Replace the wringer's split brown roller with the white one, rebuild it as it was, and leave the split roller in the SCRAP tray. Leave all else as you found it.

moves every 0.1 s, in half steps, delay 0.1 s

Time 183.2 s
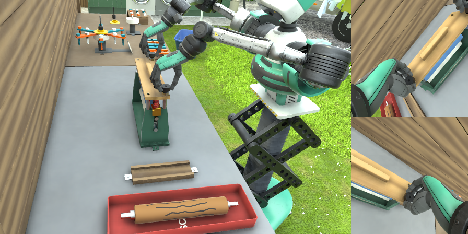C534 R487608528501600501400501499023t515529623i521566625m503568625r487561622l472563609e546565609 L503608457500600499598499479022t517471624i521435625m504433626r487439622l473437610e597561406

R498500502502602500500 L499496496502600500500t497488496i500507498e471572490
R498500502502608500500 L499498494500608500500e449582508
R498502502502618500500e489464385 L500498492500618498500
R499502504502624500500e505448373 L497498493500624498500
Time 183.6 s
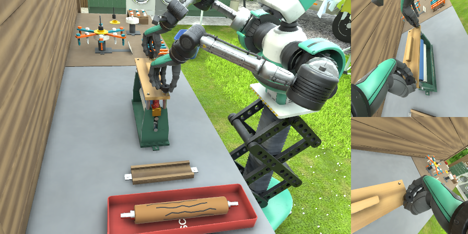C534 R486608527501600501427500568023t515529623i521566625m503567625r487561622l472563609e541559592 L503608457500600498557499418022t517471624i521435625m504433626r487439622l473437610e592574404

R499500504502622500500e507470377 L497498495502622498500
R500498502500586500500 L496498497502586498500t495488497
R500498502500538500500 L498498500502538498500
hold
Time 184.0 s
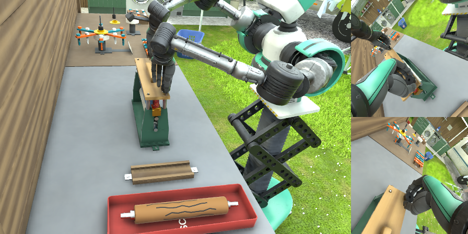C534 R486608528501600501489499599023t515528623i521566625m503567625r487561622l472563609e541554569 L503608456500600500490500400022t517471624i521434625m504433626r487439622l473437610e577578415

L498498500
hold
L498498500500500500500
hold
L500500500
hold
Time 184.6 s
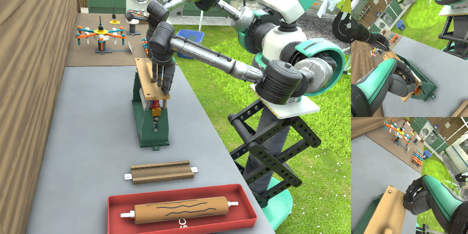C534 R486608528501600501490499599023t516528623i521566625m503567625r487561622l472563609e541554568 L503608456499600500489500401022t516471624i521434625m504433626r487439622l473437610e576578416

Rt499511497i500493498m501496499
hold
Lt496489497
R502500500500502500500t500505499i500497499m500498499 L498498502500502498500t498495498i500503499m500503499
R502498502500504502500t500499500i499500500m499500500 L496498501500504498500t501500500i500499500m500500501
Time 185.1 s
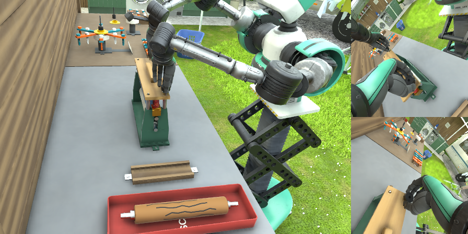C534 R486608528501600501490499599023t515528623i522566625m504567625r487561622l472563609e541554568 L503608456499600500489500401022t515471624i521434625m504433626r487439622l473437610e576578416

R502498502498474502500i499501500m499501500r500501500l500501500 L496498501498474498500t500501500m500499500r500499500l500499500
R502500500498424500500t500498500i499502500m500502500r500502500l500502500 L498498502498424500500t499501500i500498500m500498500r500498500l500498500
R504500499500388500500t500498500i500503500m500503500r500503500l500503500e521470590 L502498502500390500500t498502500i500498500m500497499r500497500l500497500e579494430
R506498499500378500500t499498500m500503500r500503500l500503500 L502498502502380500500t499503500i500498500m500497500r500496500l500496500
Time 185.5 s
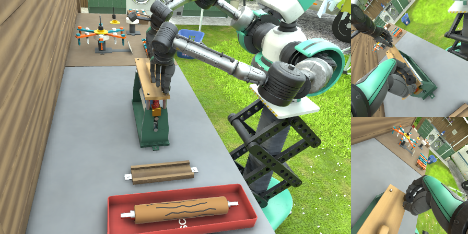C534 R485608528500600500469500595027t516526624i521567625m503568625r487562622l472564609e542552574 L502608456500600498510498401026t516473624i522431625m504431626r487438622l473436610e580578412

R504498499500382500500e527492608 L501498504504380501500t500504500i499497500m500497500r500496500l500496500
R502500498498386500500 L499498506504386501500t500503500
R502500498498390500500i500501500r500503500l500503500e526520601 L497498505502390502500t500502500i499500500r500494500l500494500e531466488
R502498500498392502500t500499500r500507500l500507500 L497498504500392502500i500501500m500500499r500494500l500494500
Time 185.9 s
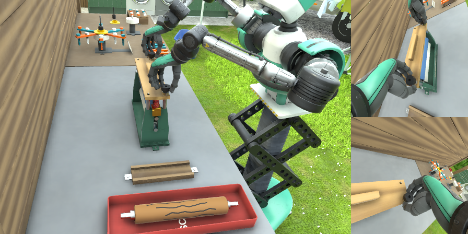C534 R486608528501600501409500541031t516524624i521570625m503571625r487565622l472567609e546550595 L503608457501600499580499441033t515476624i521428625m504428626r487434622l473432610e594575403

R504498501498392502500 L499498504502392500500t500501500m500501499
R504500503498392502500e518550573 L498500502502392500500e471462531
R501498504498394500500t499499501m501500500 L496502499500394500500
R499498504500396500500 L496500499498394500500
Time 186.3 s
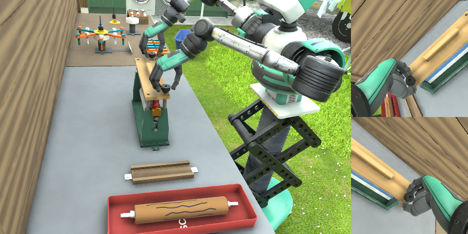C534 R487608528500600501406501466032t516524624i521571625m503571625r487571622l472574609e551558612 L503608457500600500599500513034t515477624i521429625m504428625r487428622l472426610e593568405

R498498502498396502500 L498500500500396498500e438466565
R498498502498396502500e472574496 L498500498500394498500e463480541
R499498506500388500500e457580473 L498500498498386498500e431476586
R499502506500380498500 L498504500499378496500e437456608
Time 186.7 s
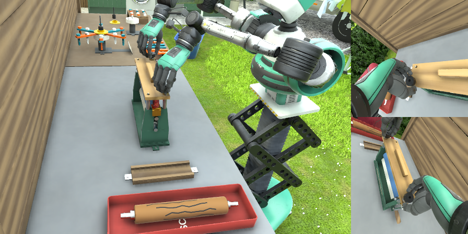C534 R487608528500600501454501411034t515523625i521571625m504571625r487572622l472574609e548570616 L502608457499600501565500576034t515478624i521429625m504428625r487428622l472426610e582561416

R497500504498376498500 L498502502499374496500e450440625
R498500502498386500500t500505500i500497500m500496500r500497500l500497500 L500498498498384498500t500497500i500504500m500503500r500504500l500502500e459464610
R500498500500424500500t500506500i500495500m500495500r500495500l500495500 L502492498498426500500t500495500i500505500m500505500r500506500l500504500
R502500498502466500500t500506500i500495500m500495500r500495500 L504498499500468500500i500505500r500506500
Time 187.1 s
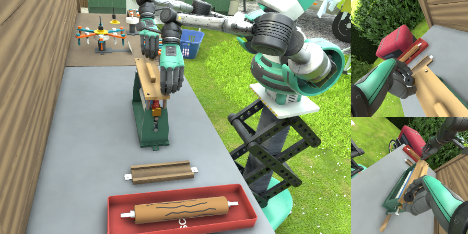C534 R487608529500600500535500406032t515523625i521571625m504571625r487571622l472573609e539577601 L501608457500600500485500599033t515477624i521430626m504429625r487428622l472426610e571553438

R502498500502488500500t500502499i500499499m500499499r500494500l500494500 L504500499500488500500t500496500i500501500m501500500r500505500l500505500
R504498503500504500500t501506498i500498499 L502500502500504500500t500499500i500501500m501500500r500505500l500507500
R502500502500550500500t501511497i500496499m500499499 L501500504500550500500t500493498i500503499m500501499
R502498498502596500500t502514496i500494499m500497499 L501498504500596500500t501489497i499507498m500504499e547472440
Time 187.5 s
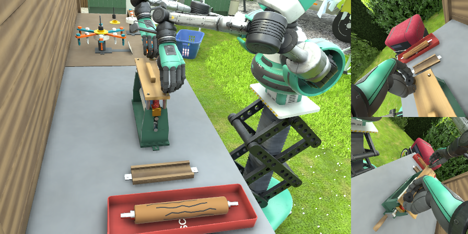C534 R487608529500600500548500412027t515527624i521568625m504568625r487564622l472567609e537577597 L501608456500600500471500596027t515474625i521433626m504431625r487436622l472432610e569554441

R507498497500620500500i499493499m500496499 L505496503500618500500t501487497i499508498
R505498497498622502500i499491498m500495499e551478580 L505496503500620500500t500489497m500505499e566488415
R503498495498616502500 L504496501500618500500t498489497i500508498r500501500
R503498495498612502500 L504496501500614502500i500509498m500505499l500501500
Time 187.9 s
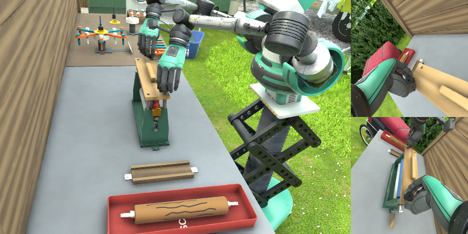C534 R487608529501600501476501403024t514530624i521569625m504569625r487563622l472566609e545576614 L502608457501600500544500590022t518470624i521434625m504432625r487438622l472436610e580550427

R501498494498610500500 L504496499500610502500t497489497e563532421
R501498496500610500500 L502496498500608500500
R499500496502608500500e489454463 L502496498500608500500
R499500496502606502500 L503496496502608500500
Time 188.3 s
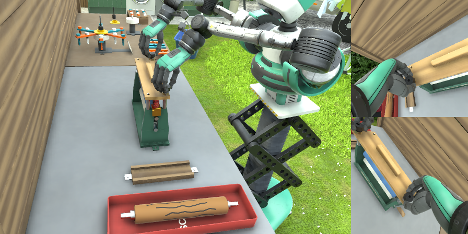C534 R487608528501600500414501449024t514529624i521568625m504568625r487563622l472566609e549569616 L502608458501600499595499532022t517471624i521435625m504433626r487439622l472437610e592556411

R498498498502606502500 L503496495502606502500e523546466
R496498499500606500500 L499496494502604502500
R496498499500606500500e472470409 L499496494502604500500e476570487
R496498499502610498500 L497498493500608500500e452584505
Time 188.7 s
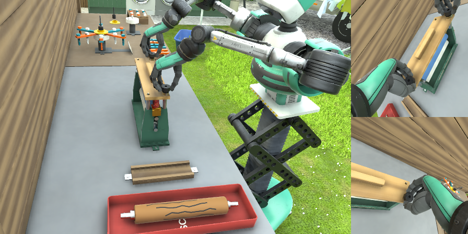C534 R487608528500600499402500521024t515529624i521568625m504567625r487563622l472566609e544562603 L503608457501600499591499459022t516471624i521435625m504433626r487439622l472437610e597565404

R496500501502614498500e480472388 L498498491502614500500t497488496i500507498
R498500502502620498500e496458377 L497498493502620500500
R497500504502624498500e505464374 L495498495500624498500
R497498504502602500500t501507498i500497499m500499499e504484399 L495498497500602498500t498494499i499504499m500503499
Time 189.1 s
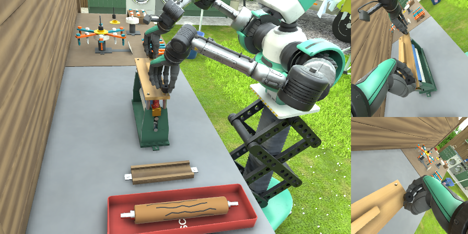C534 R486609528500600500447501585024t515528624i521567625m504567625r487563622l472566609e541555582 L503608457500600499534499406022t517471624i522435626m504433626r487439622l472437610e586577408

R498498502502556500500t499500500i499500500m500501500 L496498499502558498500t500501500i500501500m500501500
R500498502500494500500t500499500i500501500m500501500r500501500l500501500 L498496502500494500500t500502500i499500500m500499500r500499500l500499500
R502498500500430500500t501499500i500502500m500501500r500502500l500502500e514474552 L498498502500432500500t499502500i500499500m500498500r500498500l500498500
R502498498500392500500t501498500i500503500m500502500r500503500l500503500 L500498502500392500500t498502500i500498500m500497500r500497500l500497500
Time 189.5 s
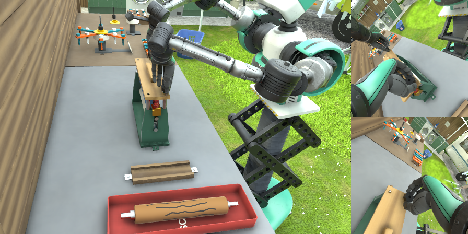C534 R486609528500600501486500599027t514526624i521568625m504568625r487564622l472566609e542553569 L503608456500600499493499400024t519472624i522434626m504432626r487439622l472437610e577577416

R504498499500380500500m500503500r500503500l500503500 L502498502500380502500t499502500i500498500m500497500r500496500l500496500
R504498499498382500500t500498500i500501500m500502500e525492607 L499498504502382502500t499504500i500497499m500497500r500496500l500496500e573478454
R504500501498386500500t500499500 L497498504502386502500t500503500i499497499
R504500501500390500500t500499500r500503500l500503500e526518603 L499498504502390500500m500499500r500497500l500497500
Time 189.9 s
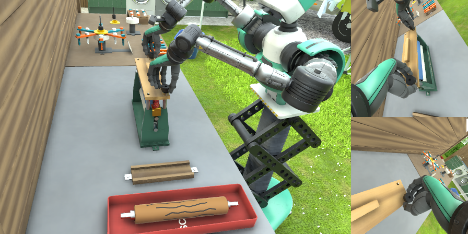C534 R486608528500600500420500560031t515525624i521571625m504571625r487567622l472569609e546549589 L503608457500600498566499425030t517475624i522431626m504429626r487435622l472433610e592575404

R504498501500392502500t500499500r500505500l500505500 L499498504502392500500t499501500i500499500r500494500l500494500
R504498499498392502500t500498500 L499498504502392500500
R502500500498392500500e519548575 L498500502500392500500m500501499
R500500502498394500500 L496500501500394500500t499501500e459456543
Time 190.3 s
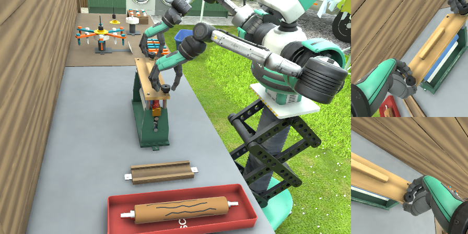C534 R487608528500600501401500486033t515523624i521571625m504571625r487571622l472573609e550555608 L503608457501600500600499492034t516477624i521428625m504428626r487429622l472427610e595569404

R500498502498396500500 L496500499500396500500m500501500
R499498504498398500500e487564522 L496498497498396500500
R499498504498396500500e469582502 L498500498498394500500
R497500505500390500500e458580475 L498500498498386498500
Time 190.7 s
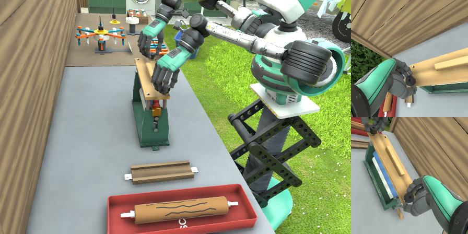C534 R487608528500600501437501423034t515522624i521571625m504571625r487572622l472574609e550565616 L502608457500600500579500561034t516478624i522428625m504429625r487428622l472426610e586561413

R497502505500382500500 L498502500501378496500e435472599
R497498504500376500500 L500502500500376498500e448452616
R500498502498382500500t500502500i500498500m500498500r500497500l500497500 L502498498498382498500t499498500i499502500m500503500r500504500l500502500e458460616
R502500500498420498500t500505500i500496500m500495500r500495500l500495500 L502496498498420500500t499496500i499504500m500506500r500506500l500504500
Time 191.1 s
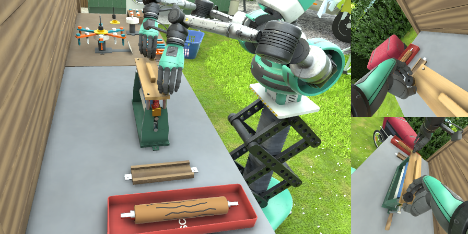C534 R487608529499600501513501401034t515522624i521571625m504571625r487572622l472574609e541576607 L501609457500600500508500600034t516478624i522428625m504429626r487428622l472426610e573554432

R500500500500462498500i500501500m501500500r500495500 L500494500500464500500i500504500r500506500e487498534
R500498500502486500500i500502500m500501500r500495500l500495500 L502498500500488500500t500496500i500504500m500502499r500505500l500505500
R502498500502500500500t500503500 L504498503500500500500t500496500i500504500m500500499l500504500
R502500500502546500500t500499500i500499500m500499500 L501500504500544500500t500499500i500501500m500502499r500504500l500506500
